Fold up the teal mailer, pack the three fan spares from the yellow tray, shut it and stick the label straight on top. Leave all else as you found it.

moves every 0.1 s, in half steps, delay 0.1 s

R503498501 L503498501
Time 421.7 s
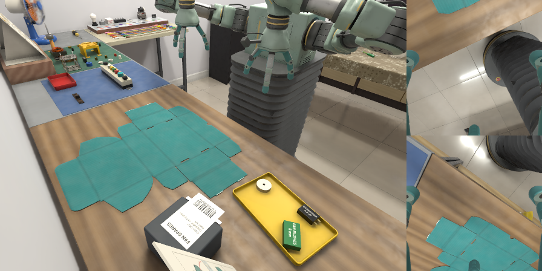C538 R487580500500600500568500427142t500418647i571541647m429541647e461545560 L552581428500600500431500572142t500582647i571459647m429459647e614539400

B504501498
B513504494
B526508487
B537512482
B544514478
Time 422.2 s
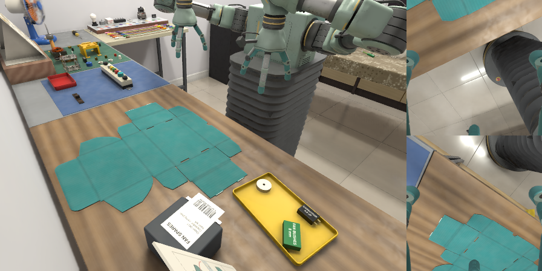C538 R483580497500600500566500425142t500418647i571541647m429541647e459545558 L547581424500600500433500574142t500582647i571459647m429459647e610539395

L499500496 B547515477
B545514478
B539512481
R506494509 B528509486
B515505492
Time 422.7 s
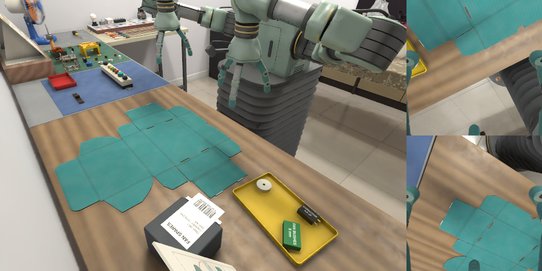C538 R468581484500600501561500421142t500418647i571541647m429541647e450545548 L526582406500600500439500579142t500582647i571459647m429459647e587539374

hold
hold
hold
hold
hold
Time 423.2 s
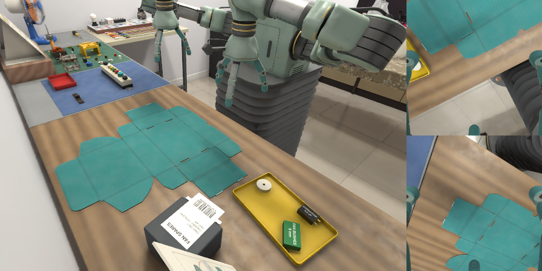C538 R468580484500600500560500420142t500418647i571541647m429541647e448545547 L525581406500600500439500579142t500582647i571459647m429459647e584539371

hold
hold
hold
hold
hold
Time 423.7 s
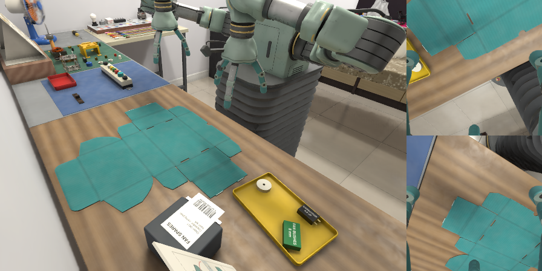C538 R467580483500600500560500420142t500418647i571541647m429541647e448545547 L525581405500600500439500579142t500582647i571459647m429459647e583539370

hold
hold
Le501492502
Le507476506
Le513462510
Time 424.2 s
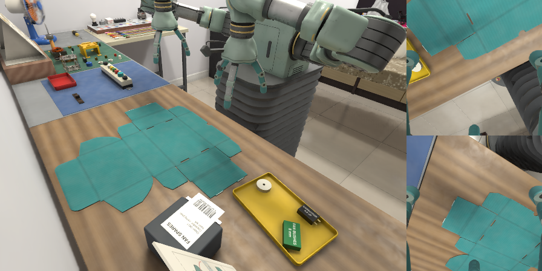C538 R467580483500600500560500420142t500418647i571541647m429541647e448545547 L524581405500600500439500579142t500582647i571459647m429459647e583539370

Le514456514
Le515454516
hold
Le506478509
hold
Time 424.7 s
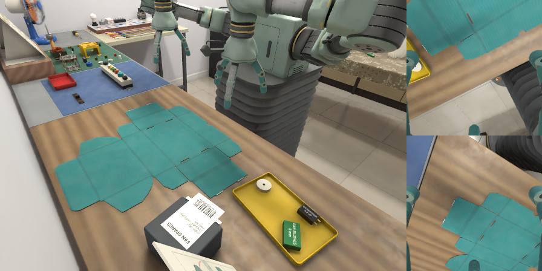C538 R467580484500600500560500420142t500418647i571541647m429541647e448545547 L525581405500600500439500579142t500582647i571459647m429459647e587530373

hold
hold
hold
Re504486505
Re508470510
Re512458515
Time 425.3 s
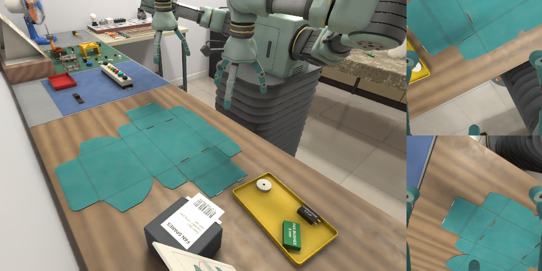C538 R467580483500600500560500420142t500418647i571541647m429541647e448544547 L525581405500600500439500579142t500582647i571459647m429459647e587529374

Re515454516
Re517454515
Re515460511
hold
hold
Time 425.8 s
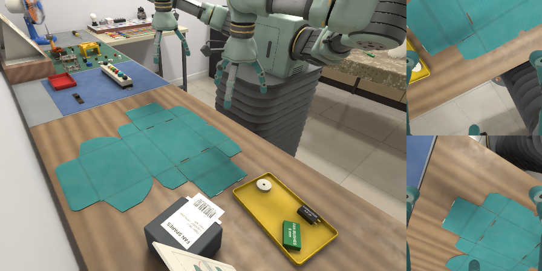C538 R467580483500600500560500420142t500418647i571541647m429541647e451535551 L525581405500600500439500579142t500582647i571459647m429459647e587529374

hold
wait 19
R499500496t500508500i493496500m507496500 L504500500500484500500t500492500i493504500m507504500
R496504491t500512500i490494500m510494500 L506504498502468499500t500488500i489506500m511506500
R492510484t500511500i491495500m509495500 L506510493501456497500t500489500i490506500m510506500
R488514479497500499500t500508499i491495499m509495499 L505514490501454497500t500492500i491505500m509505500
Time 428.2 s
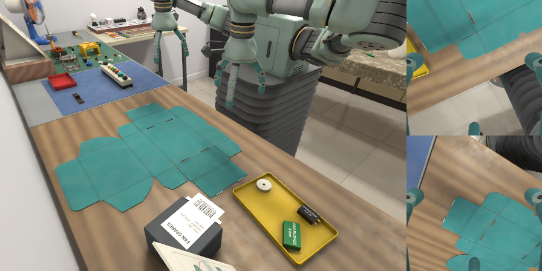C538 R466581483500600500560500420132t500426647i564537647m436537647e452534550 L525582405500600500433500575132t500574647i564463647m436463647e587529373

R485516478t500506500i491495500m509495500 L501514487501452497500t500494500i490506500m510506500
R484514476t500505500i491495500m509495500 L499514487502452499500t500495500i490506500m510506500
R484514476t500506500i490494500m510494500 L497514488502452499500t500494500i491505500m509505500
R486514475t500507500i490494500m510494500 L497514488502454499500t500493500i490506500m510506500
R486514475497500499500t500508500i490494500m510494500 L496514489501454497500t500492500i490506500m510506500
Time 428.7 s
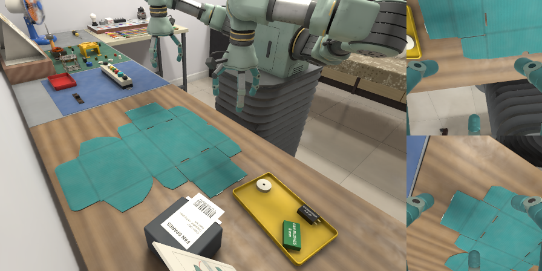C538 R463584478501600499560499420103t500437647i550529647m450529647e451536547 L525585402501600502411500546102t500563647i549471647m451471647e588532372

R486514475t500508500i496498500m504498500 L494514490501454497500t500492500i496502500m504502500
R485516478t500508500i496498500m504498500 L492514490501452497500t500491500i496502500m504502500
R485516478t500508500i497498500m503498500 L492516490499452498500t500491500
R484514476t500499500i499499500m501499500 L492514490499454498500t500503500i498501500m502501500
R486514475497500499500t500507499i486492497m514492497 L490514491502454499500t500493499i486508497m514508497
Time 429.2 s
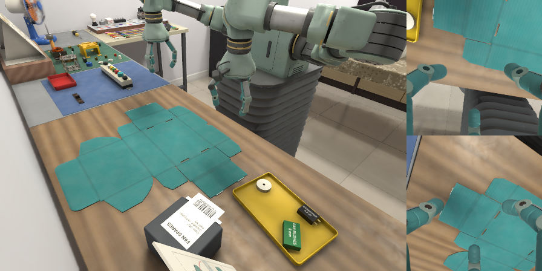C538 R459588472502600498560498420080t500450647i541524647m459524647e450538543 L523589400502600504401502512079t500549647i540477647m460477647e587536371

R486516475t500504500i499499500m501499500 L488514492502454499500t500496500i499501500m501501500
R487516477t500504500 L487514490502452499500
R484514476t500501500 L486514491501454497500t500499500
R484514476 L485514489501454497500
R484514476497500499500 L483514489501454497500
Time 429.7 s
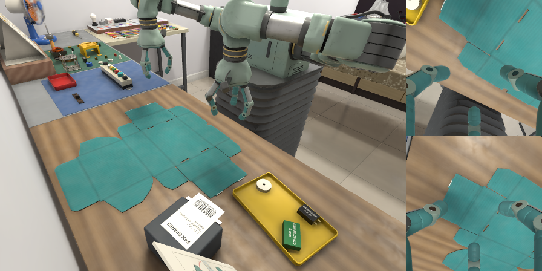C538 R456592467502600497560496420073t500455647i538522647m462522647e449540538 L520592397502600506403503477072t500545647i538478647m462478647e585539370

R487516477 L483514489501452497500
R487514477 L481514490502452499500
R486516475 L480512488500454500500
R484514476 L480514486500454500500
R484514476497500499500 L477514485501454497500
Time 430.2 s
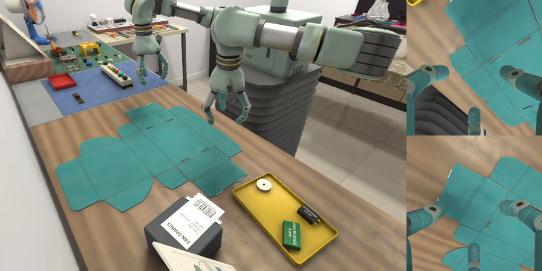C538 R452596461503600496560495420074t500455646i539522647m461522647e449543533 L516596395501600508417505445073t500545647i538478647m461478647e583543369

R485514478 L477514485501452497500
R487516477 L475514486501454497500
R486516475 L474514484502454499500
R484514476 L474514482502454499500
R484514476497500499500 L473514480502452499500
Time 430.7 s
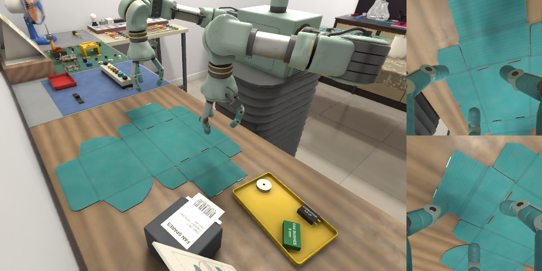C538 R449599455504600495560494420074t500455646i539522647m461522647e449545529 L511600391500600509441507419073t500545647i539478647m461478647e579546370

R485514478 L473514480501452497500
R485516478 L473514480501452497500
R484514476 L472512479499454498500
R486514475498498501500 L472514479499454498500
R486514475 L473514474500454500500
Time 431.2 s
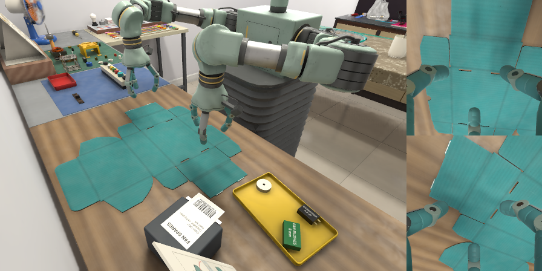C538 R445603450505600494560493420074t500455646i539522647m461522647e449548524 L504603386498600510474509404073t500545647i539478647m461478647e575550370

R487516477 L473514474502454499500
R485516478497500499500 L472514472502454499500
R485514478 L470514473501452497500
R484514476 L471514470501452497500
R484514476 L471514470501452497500
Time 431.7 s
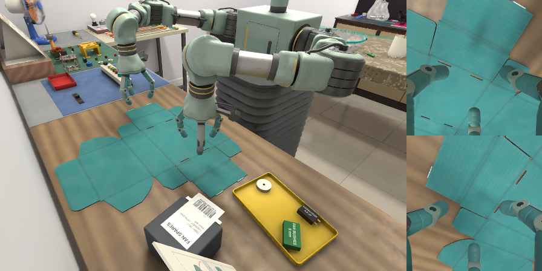C538 R441607444505600493561491421074t500455646i539522647m461522647e450550518 L498607380496599510509510401073t500545647i539478647m461478647e570553371

R484516476 L472514468500454500500
R486514475497500499500 L472514468500454500500
R487514477 L474514467500454500500
R488512481 L475512469501454497500
R490508487 L479508474501456497500
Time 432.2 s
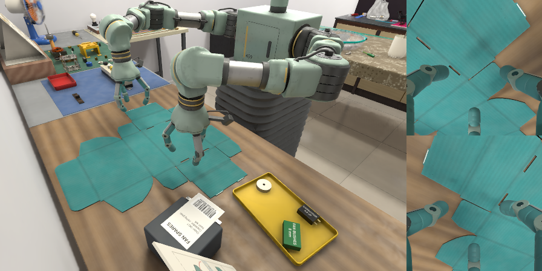C538 R438611439506600492561490421074t500455646i539522647m461522647e451553512 L491611373494599509543511410073t500545647i539478647m461478647e565557373

R495504493 L485504484501468497500
L495500493500484500500
hold
hold
hold
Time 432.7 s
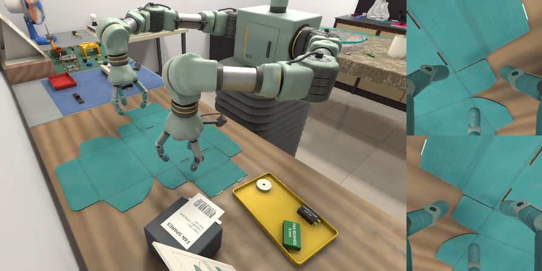C538 R436612436506600492561490421074t500455646i539522647m461522647e452554509 L488612369494599509561511421073t500545647i539478647m461478647e562558374

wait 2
R501496504 L502496506
R503494503
L504494505
R503496503
hold
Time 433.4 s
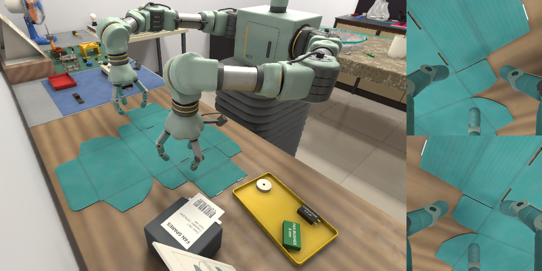C538 R436612437506599492561490421074t500455646i539522647m461522647e452554510 L488612369494599508561511421073t500545647i539478647m461478647e562558374

hold
R503516497497500497500 L495518504501500502500
R505536490494500496500 L488538507503500503500
R504556483493500494500 L483556511506500504500
R505562481494500496500 L480560510507500506500
R505560485495500498500 L487558510
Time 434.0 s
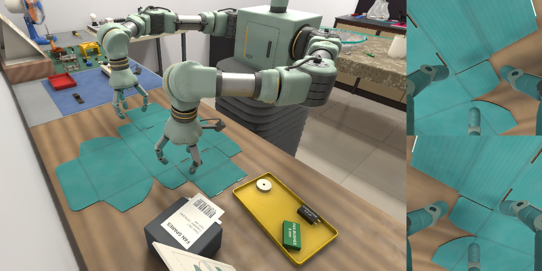C538 R437617435508599490560487421074t500455646i539522647m461522647e452558509 L486617370492599510560513421073t500545647i539478647m461478647e561561374

R504552494 L496552506
R504538500 L502536506
R504522505 L502522506
R500510511 L497510514
R494502522 L492502524
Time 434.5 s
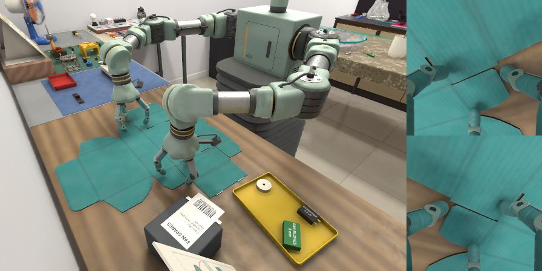C538 R437628433509599488560485422074t500455646i539522647m461522647e452565508 L484628371490599512560515422073t500545647i539478647m461478647e560568375

R485502538 L483500543
R478500554t500498501 L473500558
R474500564 L466500571
R472500567499500498500t500496501 L466500573
R475502557 L473500562
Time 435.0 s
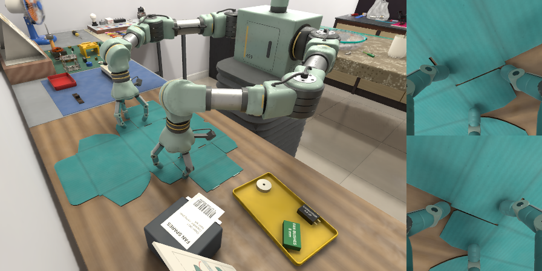C538 R434628440509599488560485422072t500457646i539522647m461522647e449565515 L481628380491599512560515422074t500546647i539478647m461478647e557569377

R482500541 L481498546t500498500
R486488525t500495501 L490486523
R490476513t500502496i496498496m504498496 L496474506t500495497i496502495m504502495
R490466513503500501500t500509491i489494486m511494486 L503464492500500500500t500491492i489506486m511506486
R491462516t500512488i489494487m511494487 L512464487497500499500t500489489i490506487m510506487
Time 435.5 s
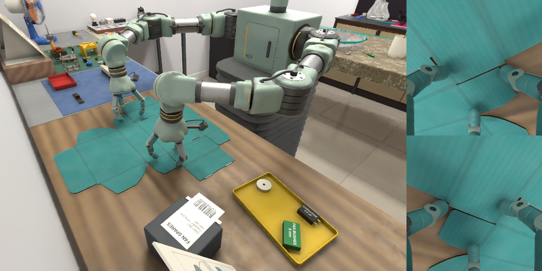C538 R430627448510599488560484422072t500455646i538521646m462521646e447564523 L476627388491599512560515421070t500544646i537479646m463479646e553569379

R491458525503500503500t500511492i497499499m503499499 L522460480497500497500t500490492i498501498m502501498
R486454529503500503500t500510496i489494497m511494497 L525456477497500497500t500492497i494504499m506504499
R486458529506500504500t500497501i498499497m502499497 L526456479496500495500t500504502i498501497m502501497
R488464524t500496499i500500495m500500495 L521464483t500503499
R495478515503500503500t500499497i503502498m497502498 L513478490497500497500t500499496
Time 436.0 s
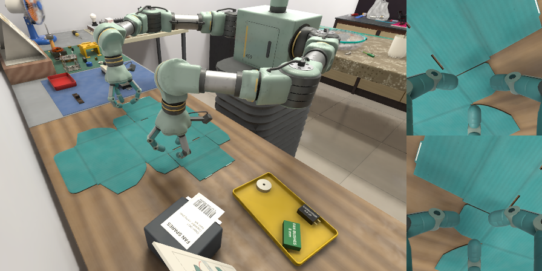C538 R427618453508599490561487421038t500471635i523513634m477513634e447558525 L480618384492599510560512421043t500531637i525486635m475486635e555563378

L507488495t500497497
Rt500502499 Lt500498498
Lt500499499
hold
hold
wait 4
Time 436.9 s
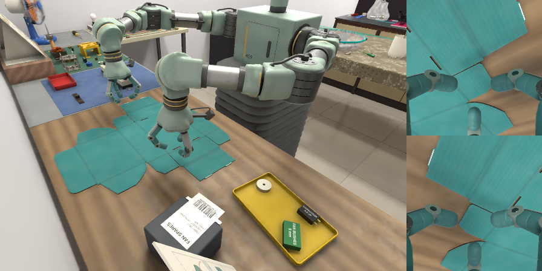C538 R426616455506599492561489421044t500470633i526515632m474515632e447556526 L481616382494599508561510421044t500530633i526485632m474485632e556560377

R496524484 L492524497500498500500
R492550469500498500500 L480550493
R487572456 L471572488500498500500
R486572454 L470574488498498501500
R491558467501498502500 L480560493
R500540483 L490542502
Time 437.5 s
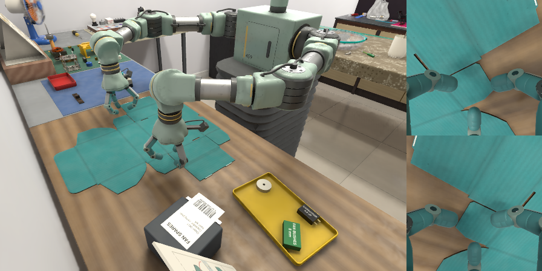C538 R423626448507599492561489422044t500470633i526515632m474515632e449563518 L477626380494599508561510422044t500530633i526485632m474485632e551566380

R505524496 L500524504
R506516500 L500514506
R506508498 L498508507
R507504495 L497504508
R508502493 L495502509
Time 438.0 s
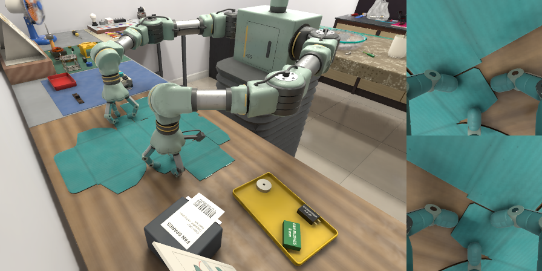C538 R423633446506600492562490422044t500470632i526515632m474515632e449566515 L475633381493599508562510422044t500530632i526485632m474485632e550570381

R509502494 L495500509
R509502494 L497500508
R509502496499500498500 L498500507
Ri498499499m502498499
R507502497t500503500i495497498m505497498
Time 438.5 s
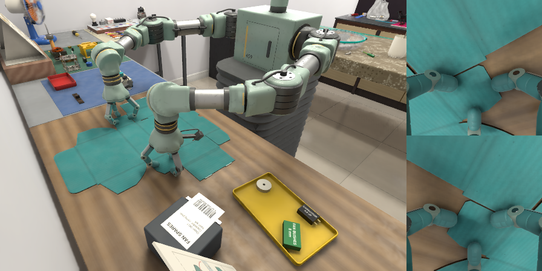C538 R424633445506600492562490422045t500469632i526515632m474515632e450567513 L474633382494600507562510422045t500531632i526485632m474485632e549570382

hold
Rt500502500i502501501m498501501 L500502504503500501500
Ri504502502 Lt500497500
hold
Lt500497501
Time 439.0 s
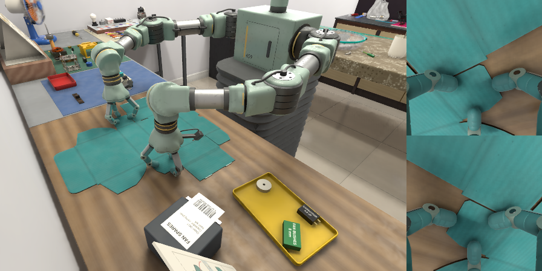C538 R424633444506600492562490422043t500468632i524514632m476514632e450567513 L474633382493599508562510422045t500532632i526485632m474485632e548571382

R506500500t500503500 L500498504t500497501
R506498500t500504501 L501496504
R506494500 L501494504t500496500
R506492500t500504500 L501494504
R506492500 L500492506
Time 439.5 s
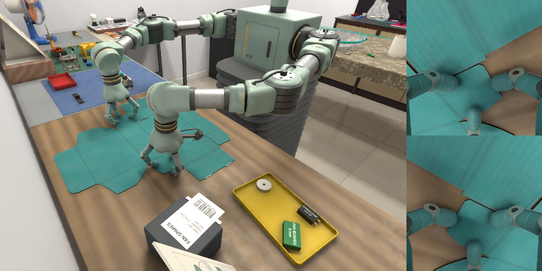C538 R424632444506600492562490422044t500468634i526515633m474515632e450566513 L474632382493599508562510422045t500531634i526485632m474485632e549570382

R506490500t500505499 L500490506t500496499
R506488498 L500486506
R506484498t500505498 L500484506t500495498
R507482497 L498480507
R509478496t500505497 L499478509t500495497
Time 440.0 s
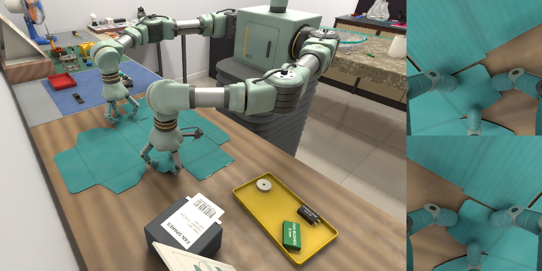C538 R424631444506599492562490422044t500469634i526515633m474515632e450566513 L474631382493599508562510422045t500531634i526485632m474485632e549569382

R510474494 L497474510
R512468491t500506497 L494470513
R515464488t500506497 L492466518t500495496
R519462484t500506496 L489462521
R522462479 L484460526t500494497
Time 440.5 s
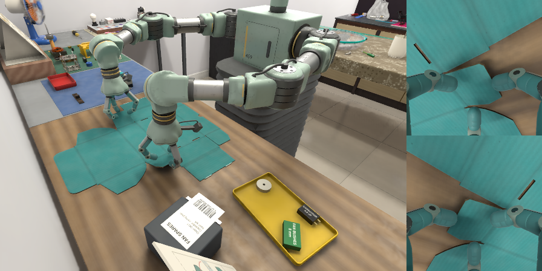C538 R425625443506600492562490422044t500469633i526515633m474515632e450562513 L473625383493599508562510422045t500532633i526485632m474485632e548566382

R527464475t500506497 L482462531t500493498
R530468471t500506498 L479468534
R531472469 L478472537
R532478466t500504500 L476478537t500496500
R532482466t500502502 L474482538t500498501
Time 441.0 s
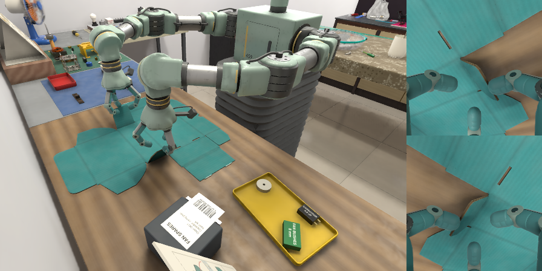C538 R429618438506600492562490422041t500473629i526515633m474515632e452558509 L469618388493599508562510422042t500526629i526485632m474485632e544562385

R534486465t500500503 L473486541t500500502
R535490463t500498504 L473490541t500502503
R537498462497500499500t500497504 L472498543503500501500t500503504
R538506459496500495500t500496504 L470506544503500503500t500504503
R537516462491500493500t500495504 L470516544509500507500t500504503
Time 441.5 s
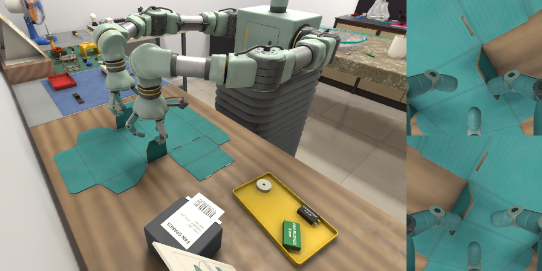C538 R436615430506599492562490422040t500475631i526515633m474515632e455556503 L463615396493599508562511422041t500526631i526485632m474485632e538560391

R534524465487500490500t500494504 L472524539513500510500t500505503
R526534473484500487500t500493504 L478532532515500511500t500506504
R521536477484500487500 L484536526516500513500
R516534485484500487500 L490534519516500513500t500502501
R514532492485500489500t500499500 L496534512513500512500
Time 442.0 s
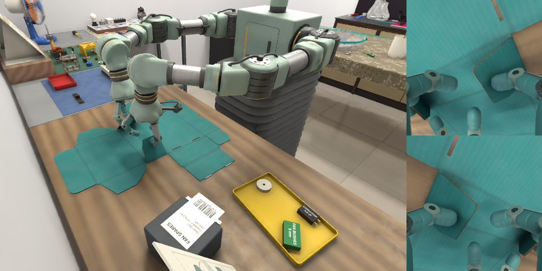C538 R441621423514597483561478424045t500468634i526515633m474515632e455562500 L457621404486597518561522424045t500532634i526485632m474485632e535565393

R509530496487500490500 L498530507513500512500
R506526498487502490500t500500499 L500526504513500510500t500500499
R504522500490500491500 L501522502510500509500
R503518501491500493500t500501499 L503516501509500507500
Lt500499500
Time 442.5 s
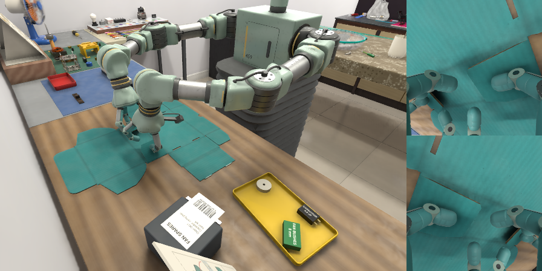C538 R443628421522594474559466426044t500468633i526515633m474515632e454570503 L456628405479594526558534426045t500531633i526485632m474485632e539574391

Rt500501500
hold
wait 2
R498478507501500502500 L507478497497500499500t500501501
R494456513504500505500 L512456491494500496500
R484424526507500506500 L522424479491500495500
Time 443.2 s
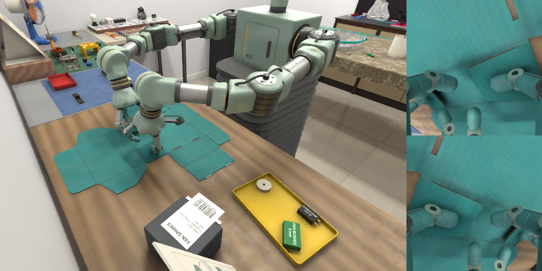C538 R442627422522594473558465427043t500470633i526515633m474515632e453571504 L456627405478594528558535427045t500530633i526485632m474485632e540575390

R478408537507500506500 L531408469491500495500
R469408557507500506500 L550408457493500494500
R471424574509500505500 L566424455493500494500t500499499
R496456589509500505500 L587456476493500494500
R528482599509500505500 L605484504493500494500
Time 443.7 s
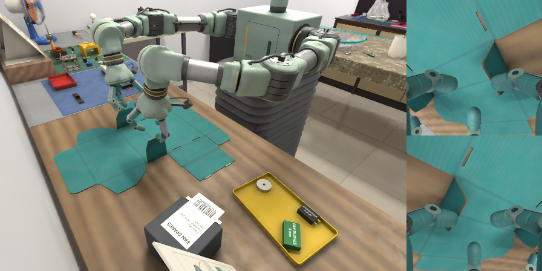C538 R436610432518596478560472425044t500470633i526515633m474515632e451559511 L465610396482596522560528425045t500531633i526485632m474485632e545563385

R552502606509500505500 L614504528493500492500
R561508607509500505500 L618508538493500492500
R563510606509500505500 L617510540493500492500
R564510604509500505500 L617510540493500494500
R564512604509500505500 L614514539493500494500
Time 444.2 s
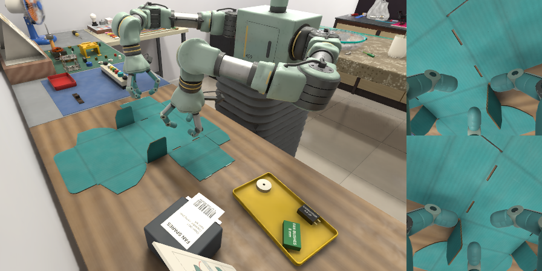C538 R447611455513598483561479423044t500470633i526515633m474515632e446557533 L489611402486598516561521424044t500530633i526485632m474485632e563562373

R565518601509500505500 L612518540493500494500
R565534595509500505500 L607534542493500492500
R563548585509498505500 L597548544493500492500
R554554567509498505500 L580554540494500491500
R543548550508500503500 L559548531495500493500
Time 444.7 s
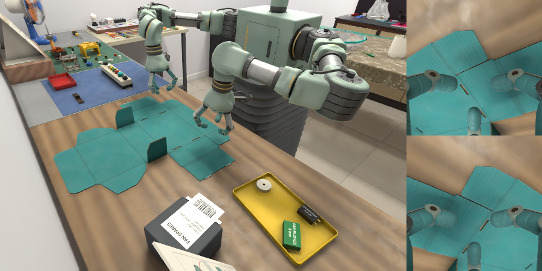C538 R461618476508599489562486422044t500470633i526515633m474515632e446560551 L512618410491599510562514423044t500530633i526485632m474485632e577566368

R526528528505500502500 L535530518496500495500
R514512514503500501500
hold
hold
hold
R501520497 L499520503
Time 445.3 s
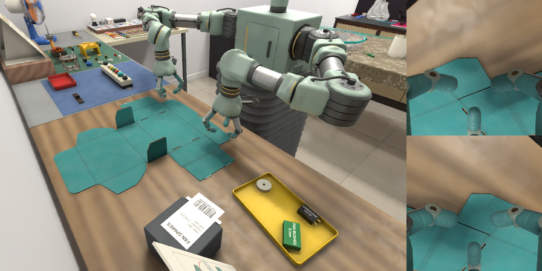C538 R465623481507599492562490422044t500470633i526515633m474515632e446563554 L518623413493599508562510423044t500530633i526485632m474485632e579569367

R503542497 L497540503500502500500
R505550496 L498548505
R505540496 L498538505
R505524496 L498526505
R506516498 L500518504
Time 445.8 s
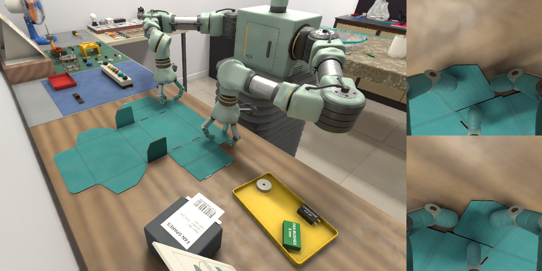C538 R465631480507599492562489422044t500470633i526515633m474515632e446567553 L518631414494599508562510422044t500530633i526485632m474485632e578573368

R507508497 L498510505
R507504495 L497502508
R508502493 L495500509
R508502493 L495500509
L496500506
